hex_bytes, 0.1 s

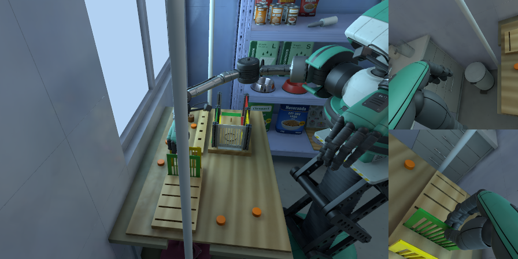R -51 618 683, -1 100 -8, -12 -8 -99, 0, tips 15 41 125, 23 54 126, 7 54 125, -10 40 66, -21 39 59. L 316 336 386, 0 100 0, 90 0 44, 96, tips 15 12 123, 21 -106 124, 4 -106 125, -13 -107 122, -28 -104 102. Base. Camera 754, -1 59 81, 100 1 0

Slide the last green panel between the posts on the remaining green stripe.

8008027F9800800800FFF80E83279C7EA7D17D17FE7CD7D38008008007FF8107FA800800800800800800000800800800800800800800800800800800800800800800800800800
